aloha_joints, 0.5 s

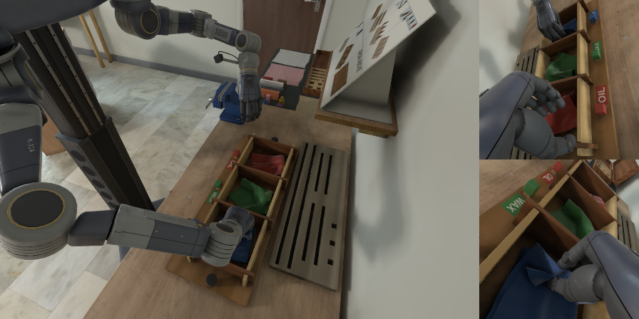R joints 33 72 -113 51 -42 55 84, 530 -134 49, 0 7 -100, -4 100 7, 0, tips 15 41 125, 23 53 127, 4 50 126, -12 49 122, -28 51 109. L joints 75 72 -91 102 98 -64 -45, 428 233 199, 0 0 -100, -40 92 0, 40, tips 15 -19 124, 21 -74 125, 4 -75 125, -13 -75 122, -28 -77 109. Torso joints 741. Base. Camera 654 -435 720, -23 64 -74, 94 35 1
[1.316, 1.261, -1.597, 1.776, 1.702, -1.126, -0.792, 0.42, 0.015, -0.019, 0.124, 0.021, -0.074, 0.125, 0.004, -0.075, 0.125, -0.013, -0.075, 0.122, -0.028, -0.077, 0.109, 0.570, 1.252, -1.972, 0.893, -0.740, 0.967, 1.460, 0.00, 0.015, 0.041, 0.125, 0.023, 0.053, 0.127, 0.004, 0.050, 0.126, -0.012, 0.049, 0.122, -0.028, 0.051, 0.109, 0.741, 0.000, 0.000, 0.000]

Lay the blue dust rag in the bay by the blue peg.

[1.316, 1.261, -1.597, 1.776, 1.702, -1.126, -0.792, 0.42, 0.015, -0.020, 0.124, 0.021, -0.074, 0.125, 0.004, -0.075, 0.125, -0.013, -0.076, 0.122, -0.028, -0.078, 0.109, 0.586, 1.259, -1.972, 0.896, -0.740, 0.980, 1.453, 0.21, 0.015, 0.029, 0.124, 0.021, 0.065, 0.125, 0.004, 0.064, 0.125, -0.012, 0.064, 0.121, -0.028, 0.064, 0.109, 0.741, 0.000, 0.000, 0.000]
